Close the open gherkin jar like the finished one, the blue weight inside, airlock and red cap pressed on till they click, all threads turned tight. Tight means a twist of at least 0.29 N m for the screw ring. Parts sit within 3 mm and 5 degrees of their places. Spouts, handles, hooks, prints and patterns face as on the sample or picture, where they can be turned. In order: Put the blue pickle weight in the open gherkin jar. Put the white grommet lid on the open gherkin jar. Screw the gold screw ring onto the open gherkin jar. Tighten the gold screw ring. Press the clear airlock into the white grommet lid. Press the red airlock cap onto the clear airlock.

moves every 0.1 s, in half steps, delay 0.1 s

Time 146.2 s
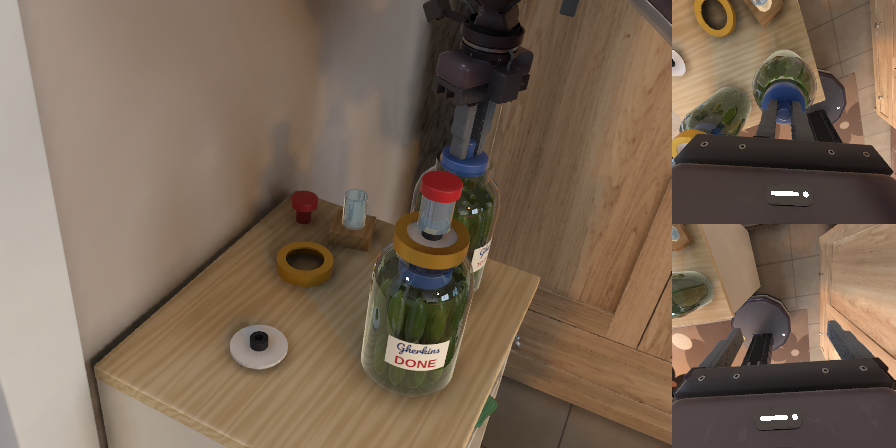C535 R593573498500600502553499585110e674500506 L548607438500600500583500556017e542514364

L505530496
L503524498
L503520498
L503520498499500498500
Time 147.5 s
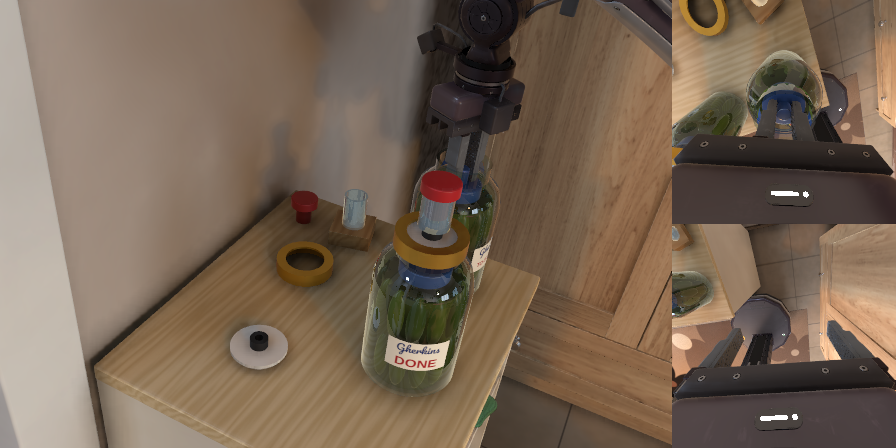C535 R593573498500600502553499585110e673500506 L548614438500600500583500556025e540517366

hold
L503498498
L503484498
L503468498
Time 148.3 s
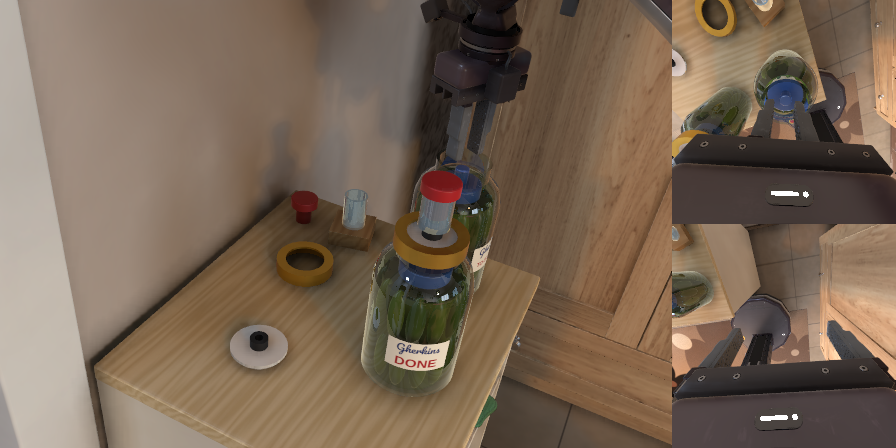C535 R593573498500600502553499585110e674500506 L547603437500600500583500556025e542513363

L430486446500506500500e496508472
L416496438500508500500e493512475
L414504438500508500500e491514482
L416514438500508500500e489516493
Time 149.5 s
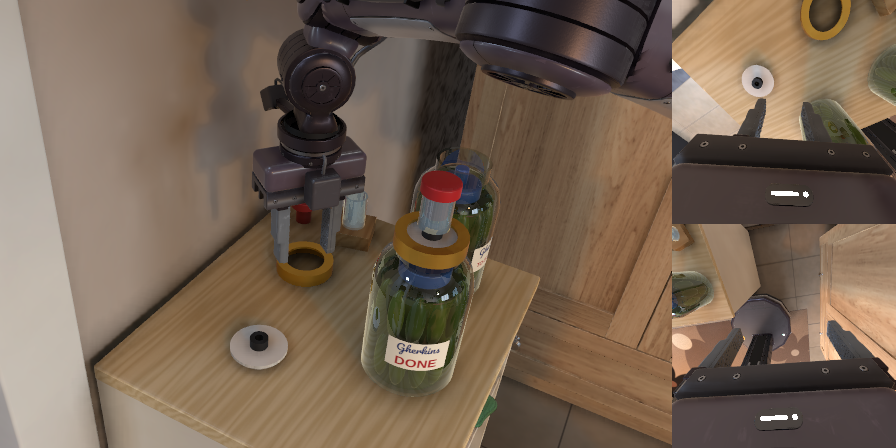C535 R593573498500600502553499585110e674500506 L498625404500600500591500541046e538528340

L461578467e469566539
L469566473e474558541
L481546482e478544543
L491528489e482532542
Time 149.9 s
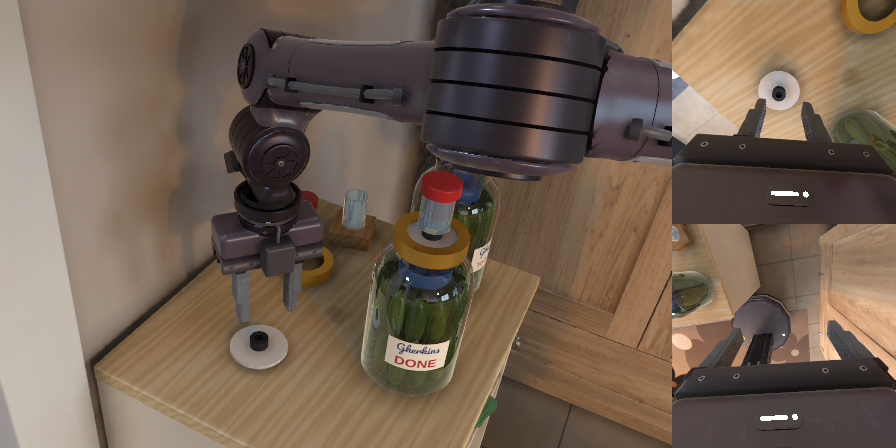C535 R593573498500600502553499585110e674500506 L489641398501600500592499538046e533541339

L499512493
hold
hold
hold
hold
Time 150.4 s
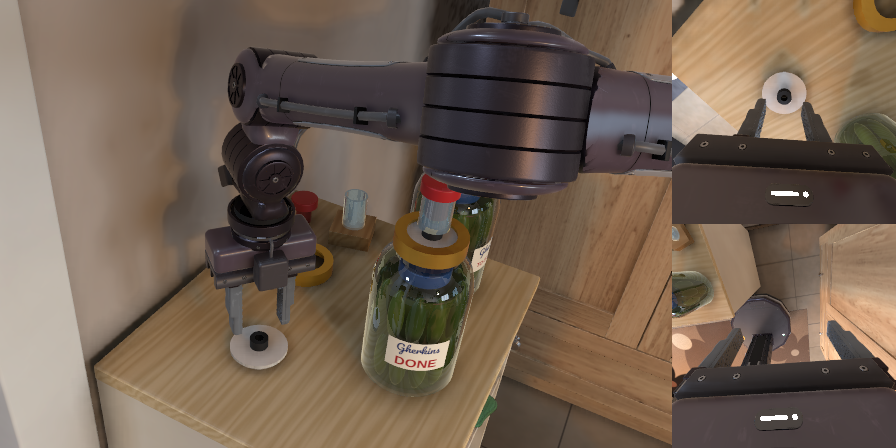C535 R593573498500600502553499585110e674500506 L488643398500600500593500538046e533544339

L504510499
L504522499
L503534498
L503536498500502500500
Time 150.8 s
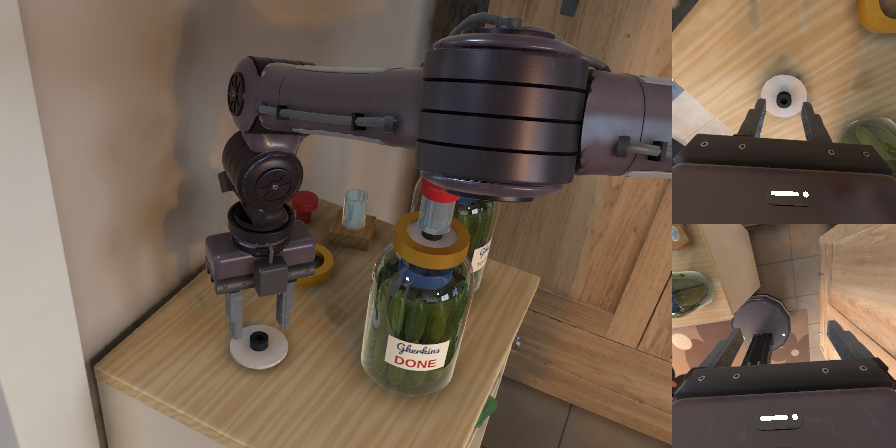C535 R593573498500600502553499585110e674500506 L488646398500600500592500538046e532545339

L503528498
L505518496
hold
L505502496
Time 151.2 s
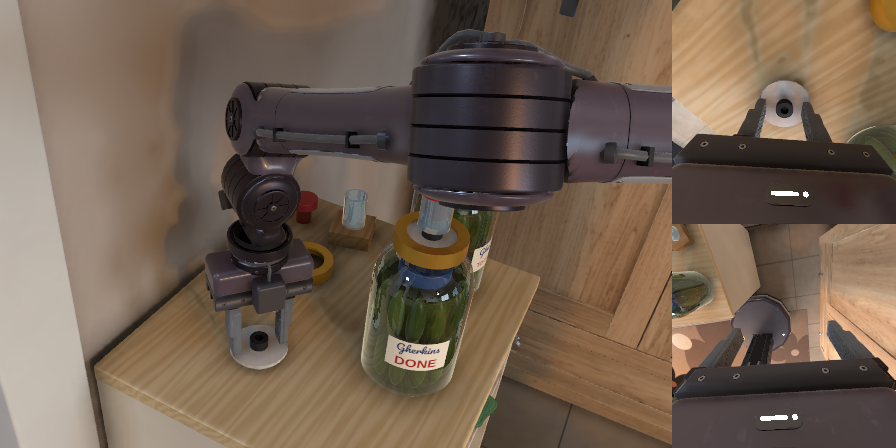C535 R593573498500600502553499585110e674500506 L488652398500600500593500537046e532548341

L505500496498498501460
L505500496498498501460
L505500496500500500460
hold
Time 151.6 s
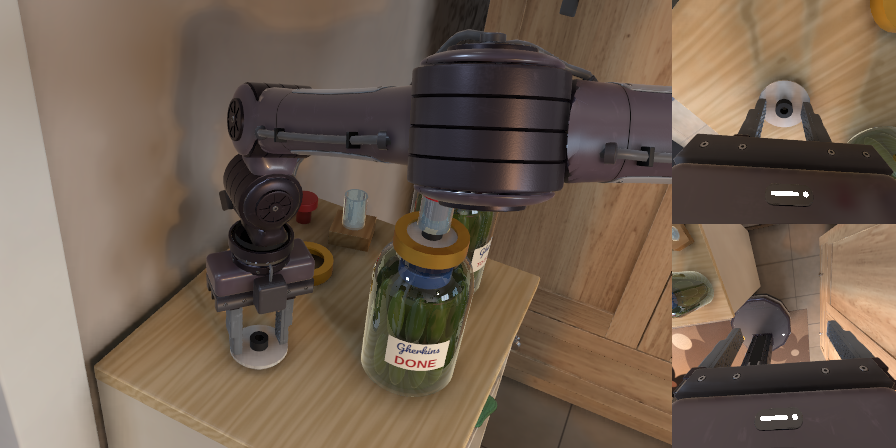C535 R593573498500600502553499585110e674500506 L488651398500600500593500538030e532548341

L505500496500500500470
hold
L505498496
L506484498
L511464501
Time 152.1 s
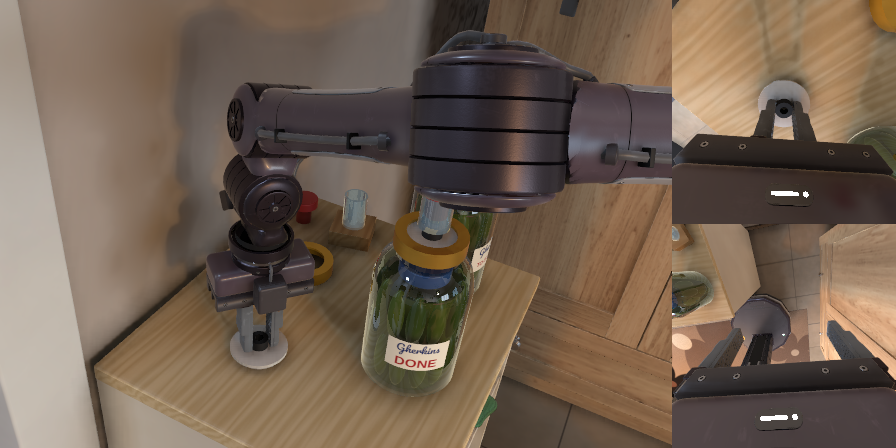C535 R593573498500600502553499585110e674500506 L488651398500600500593500538021e532548341

L523438510
L538418519499502498500
L548406526
L552406528499504498500e498458540
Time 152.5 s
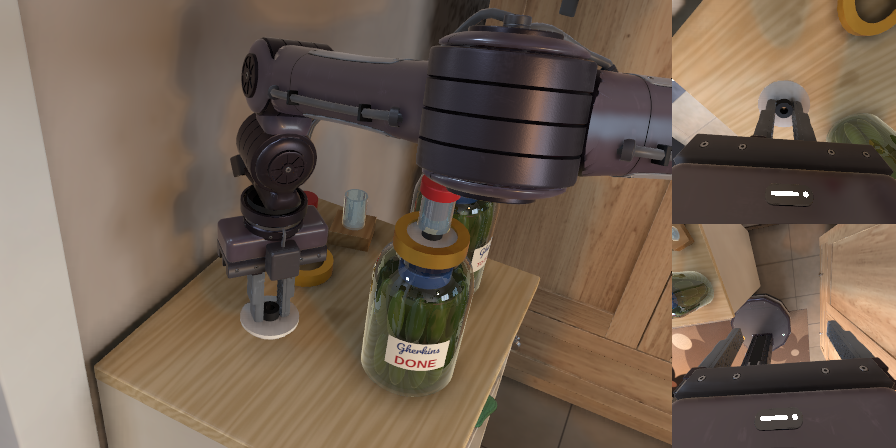C535 R593573498500600502553498585110e674500506 L493636402500600500593500537021e534541337

L555408531e501444547
L556410533500504500500e505436552
L561414536500504500500e507436555
L565418538499504498500e511436560
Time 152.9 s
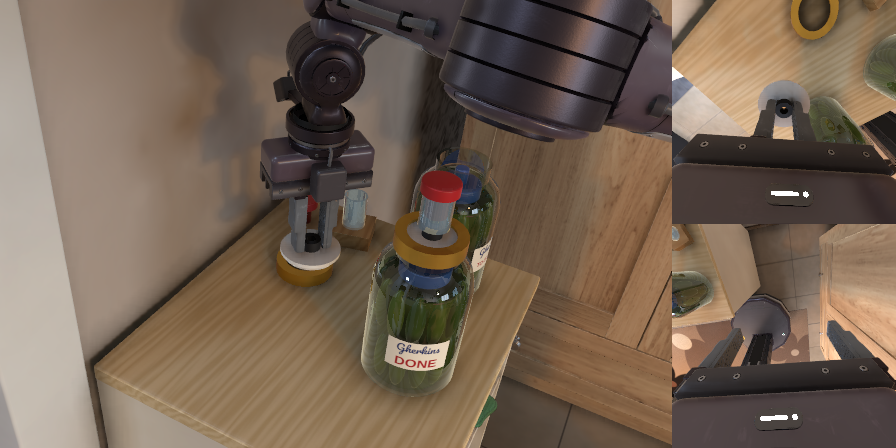C535 R593573498500600502553499585110e674500506 L504616409499600501594501534021e538528339

L572426543499504498500e515438565
L577436547499504498500e517440568
L586452552499504498500e515450572
L591470556502504499500e507468573
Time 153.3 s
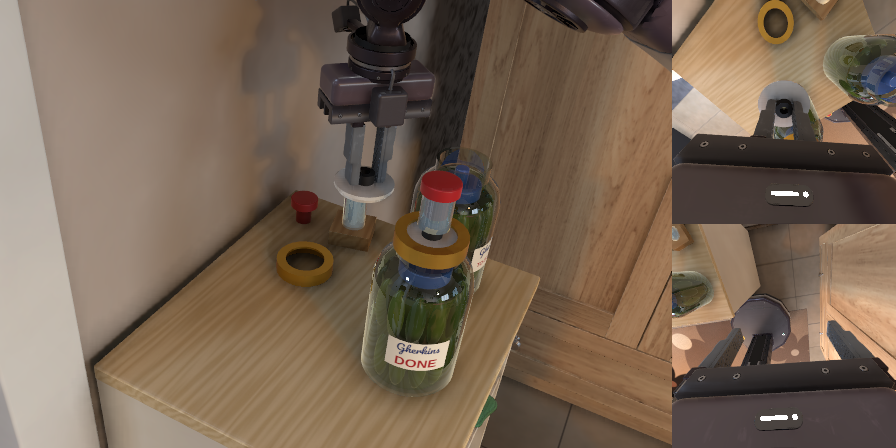C535 R593573498500600502553499585110e674500506 L520600419499600500595501531021e544514346

L594488559502504499500e496486576
L594500559502504499500e493494582
L586508552500504497500
L572510543
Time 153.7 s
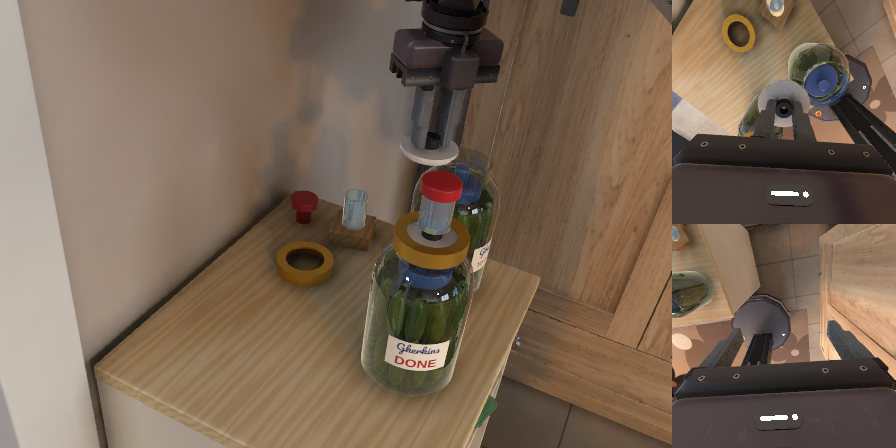C535 R593573498500600502553499585110e673500506 L539598432499600500596501528021e544510357

L549514528
L529514515
L514508505
L506504498
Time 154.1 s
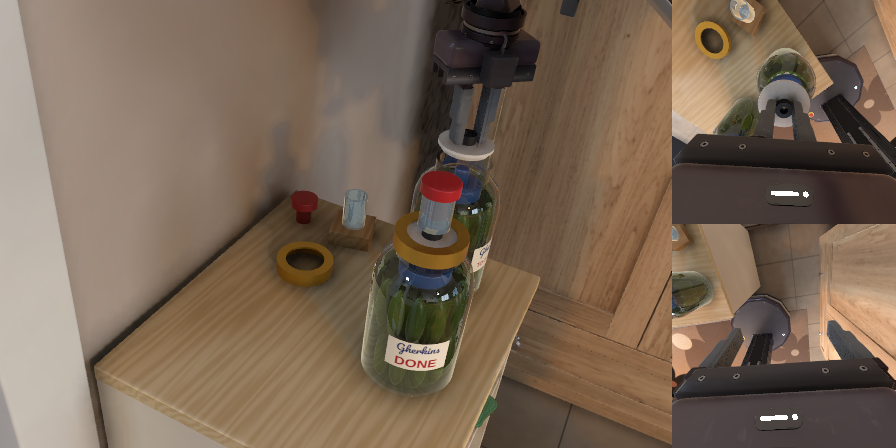C535 R593573498500600502553499585110e674500506 L548600438500600500596500528021e544511363

hold
hold
L503506498
L503514498
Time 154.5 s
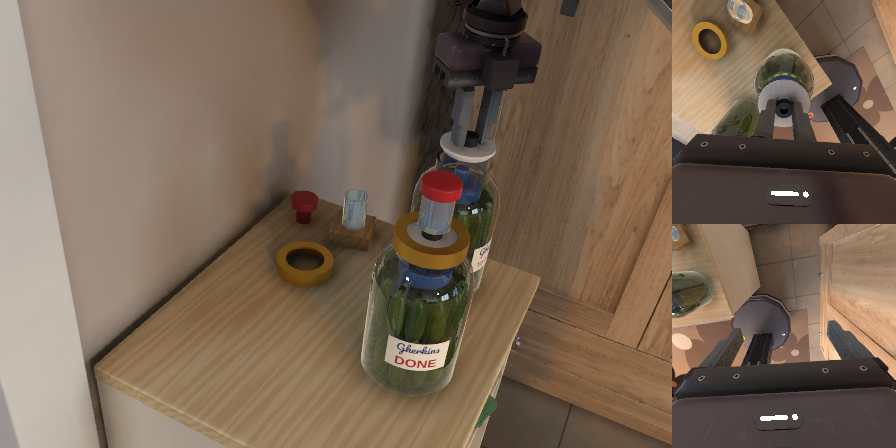C535 R593573498500600502553499585110e674500506 L548600438500600500596500528021e543511363

L503520498
L505518496
L505514496
L503508498
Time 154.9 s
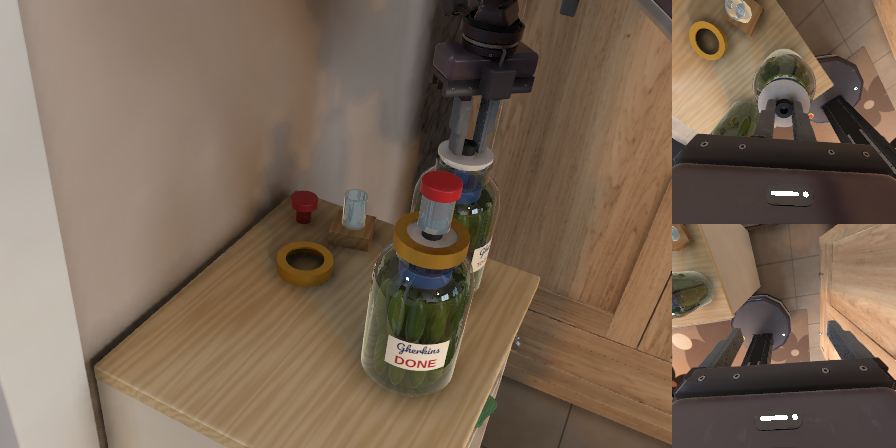C535 R593573498500600502553499585110e674500506 L548604438500600500596500527021e542513364

L503504498
hold
L506502498
hold
L505502496500500500510
L503504498
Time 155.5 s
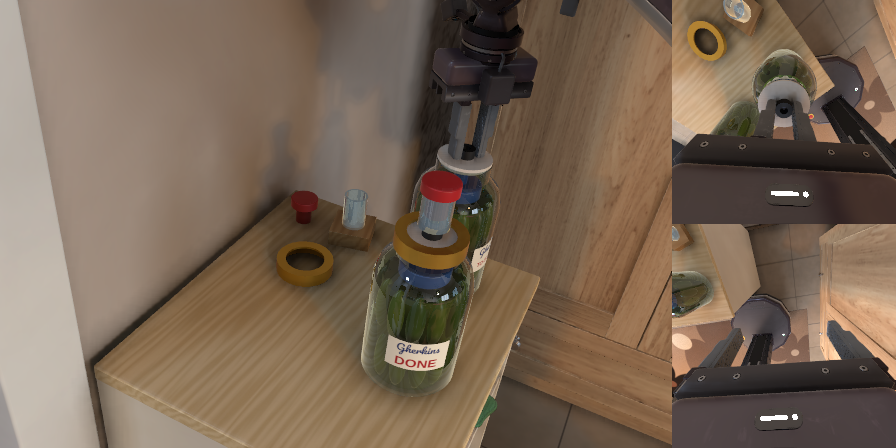C535 R593573498500600502553499585110e674500506 L548605438500600500596500528021e542514364

L503506498500500500513
hold
hold
hold
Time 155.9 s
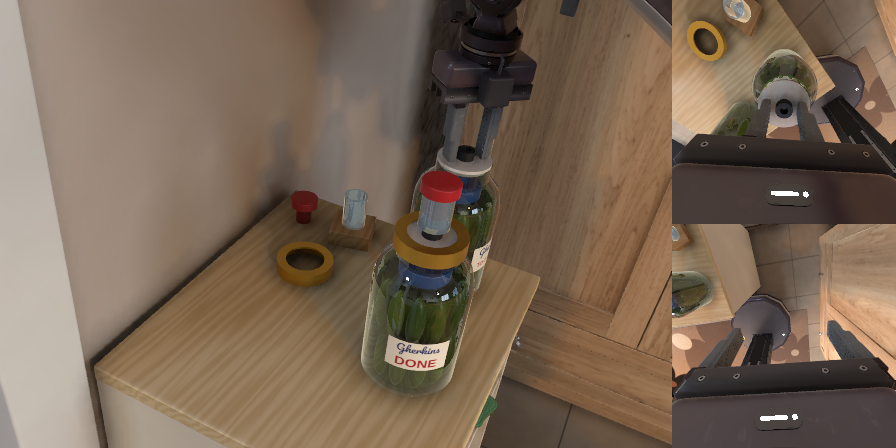C535 R593573498500600502553499585110e674500506 L548606438500600500596500527034e542514364

L506498498
L506484498
L502470499e509490515
L488460497
L469458496500500500540
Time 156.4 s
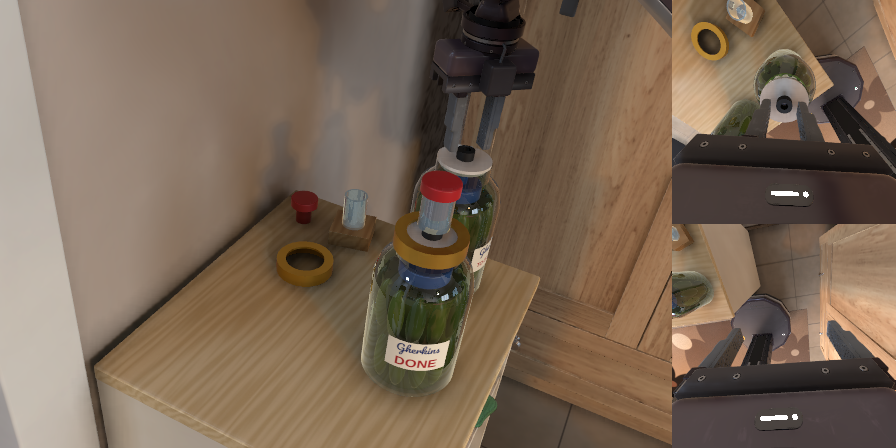C535 R593573498500600502553499585110e674500506 L547600438500600500596500527034e544511362

L438472498500502500540
L410492499500504500540
L402518498500504500540e488516543
L409542497500504500540e482526552
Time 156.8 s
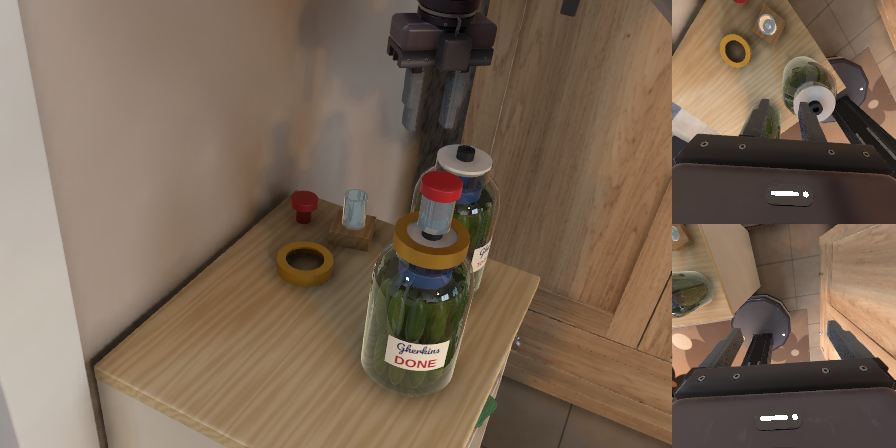C535 R593573498500600502553499585110e674500506 L532596438500600500597500526045e544510361

L422566497500506500540e476540557
L435584498500506500534
L445594497501506502500
L452600497501506502500e463580557
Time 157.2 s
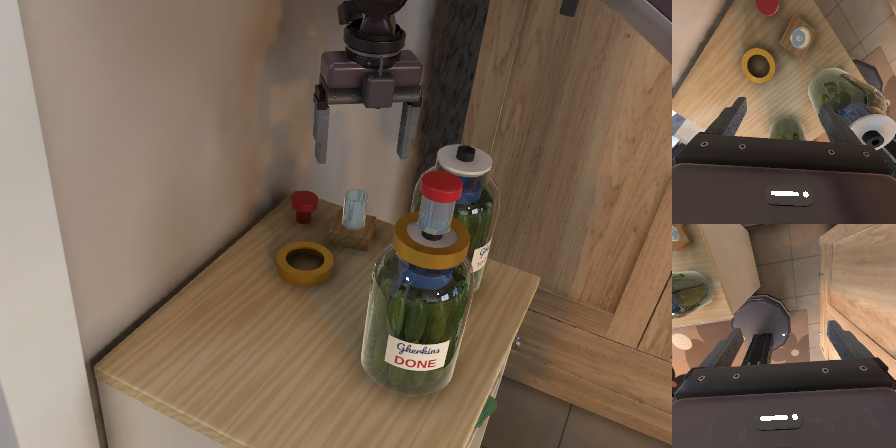C535 R593573498500600502553499585110e674500506 L514611439501600500598499521100e540516366

L456602496e463592554
L462600494500504500500e469594555
L471590495e477590551
L478578494e485578549
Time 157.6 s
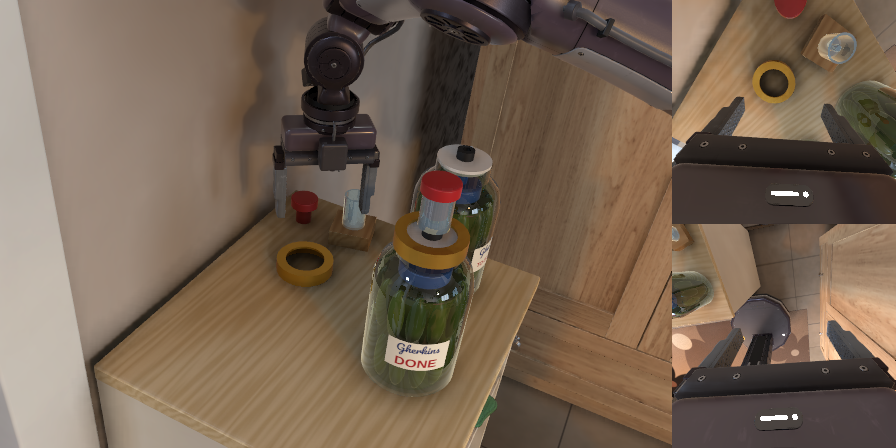C535 R593573498500600502553499585110e674500506 L504633439501600500598499518100e533531370

L486556495
L495532496
L499514496
hold
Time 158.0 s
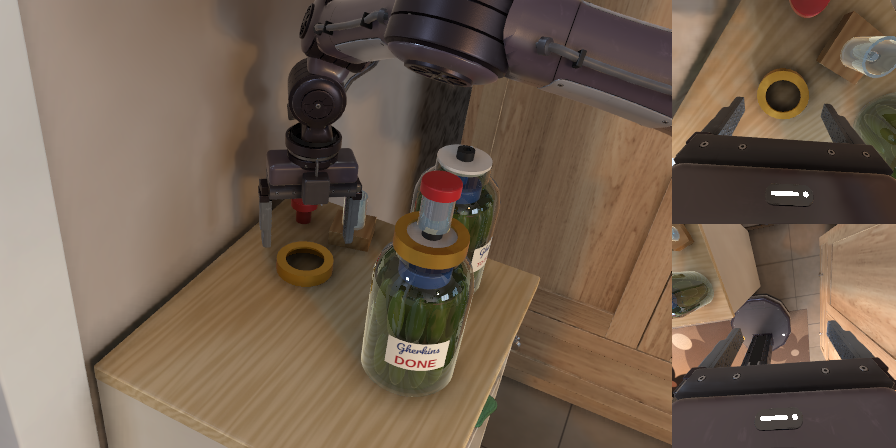C535 R593573498500600502553499585110e674500506 L501643439500600500598500518100e531540373

hold
L505516496
L505530496
L504542495
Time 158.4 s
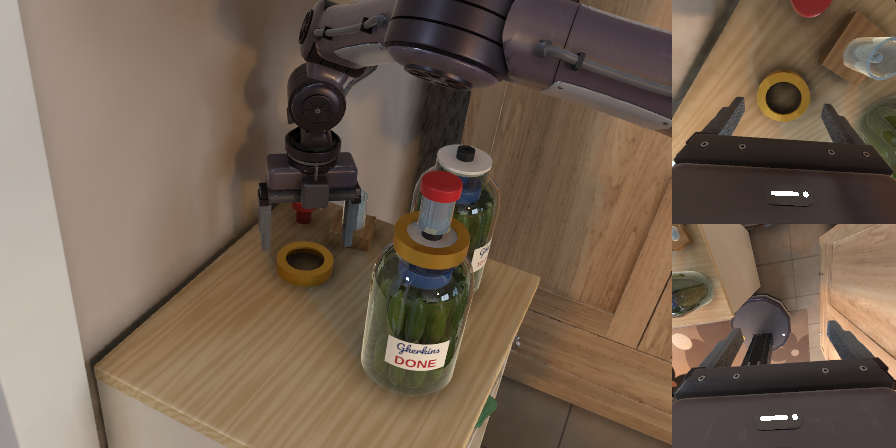C535 R593573498500600502553499585110e674500506 L501645439500600500598500518100e531541373

L504544495
L505536494
L505522494
L504512495
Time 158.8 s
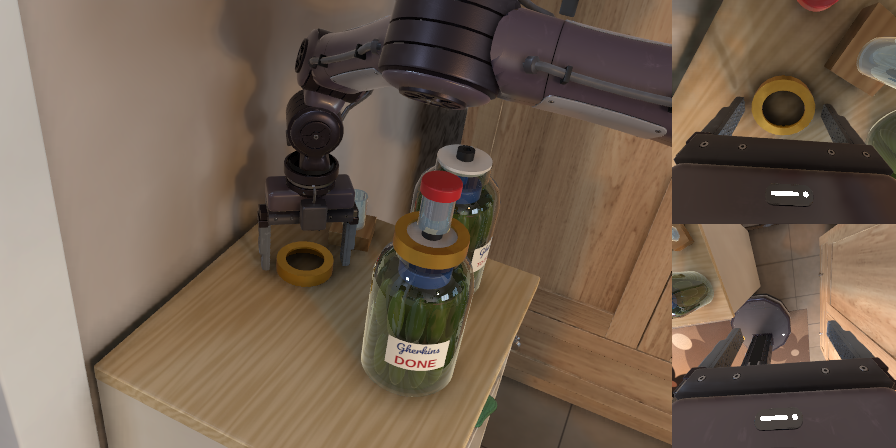C535 R593573498500600502553499585110e674500506 L501653439500600500598500518100e530546375

hold
hold
L505500494498500501460
L505500494498500501460
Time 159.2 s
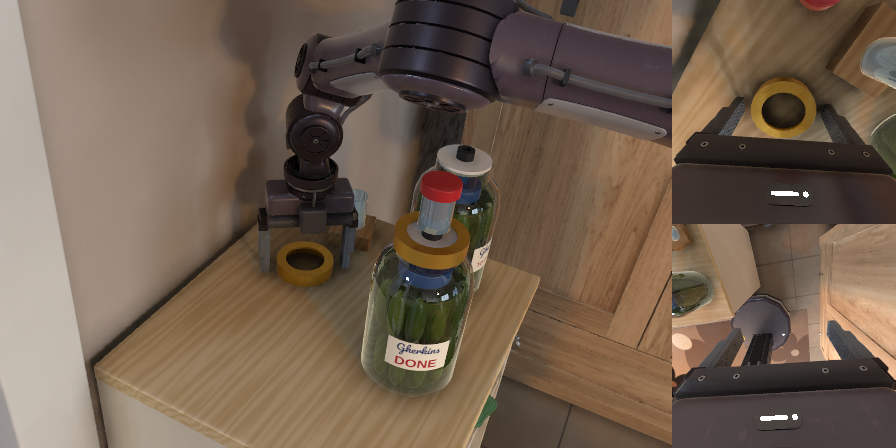C535 R593573498500600502553499585110e674500506 L501654439500600500598500518100e530547375

L504502495500500500460
hold
L504502495499500498460
L505502494499500498490
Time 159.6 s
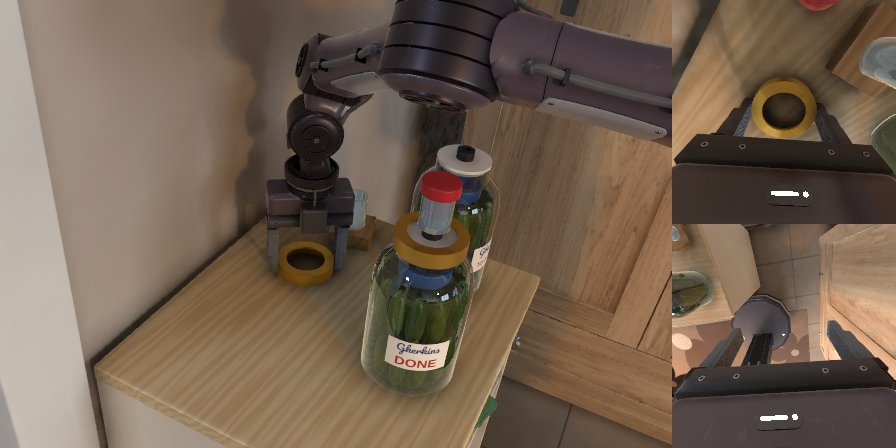C535 R593573498500600502553499585110e674500506 L500654439500600500599500517078e530547375

L505498494500500500490
L505484494500500500490
L509464495
L519436495500496500500
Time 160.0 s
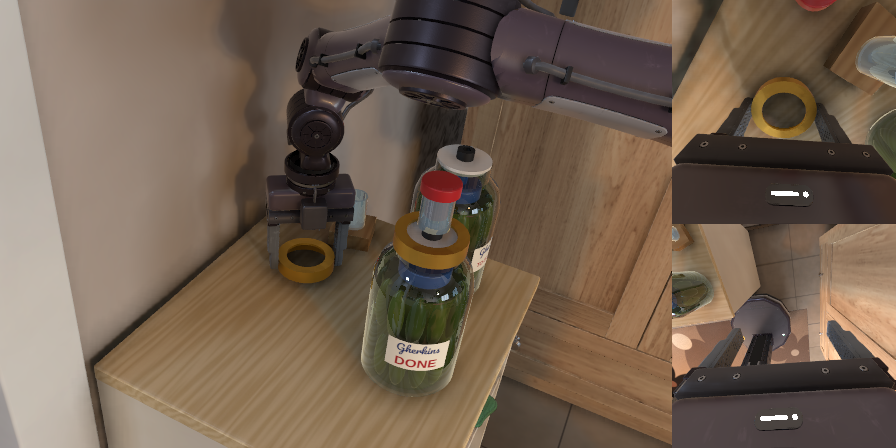C535 R593573498500600502553499585110e674500506 L501650439500600500599500517078e530545374

L531412494500492500500
L538400493499490498500
L541398494497488500500
L543398497499486498500e517452522
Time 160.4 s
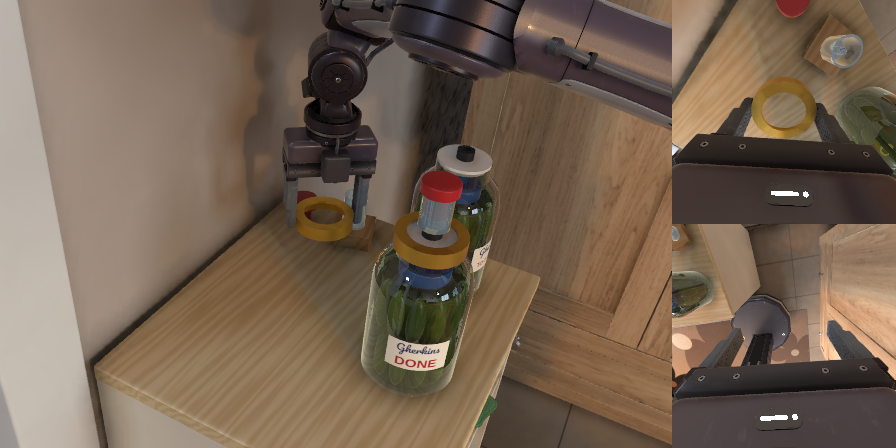C535 R593573498500600502553499585110e674500506 L508628439499600501597501524078e532535367

L548400496499484498500e524442524
L552400495499484498500e530438525
L558404496499486498500e534438524
L566412497499486498500e534442524
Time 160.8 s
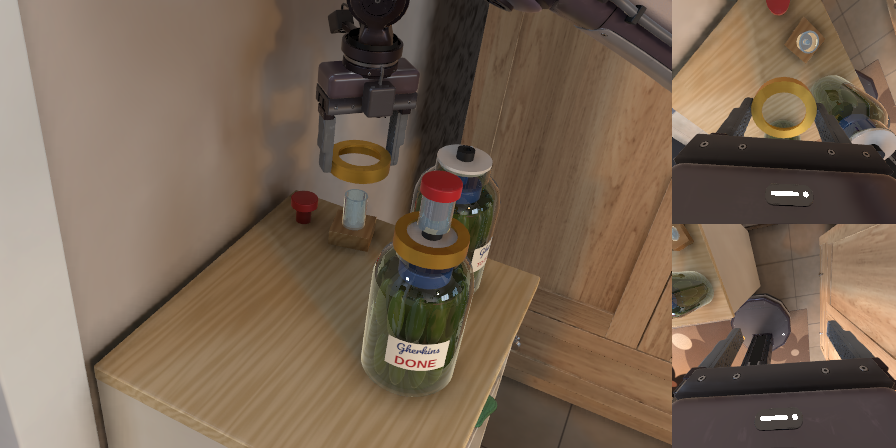C535 R593573498500600502553499585110e674500506 L517609439500600500594500534078e536523364

L579424497499484498500e536446523
L592450497500486500500e529464521
L602480497500488500500e520476522
L596508496500490497500e509492528
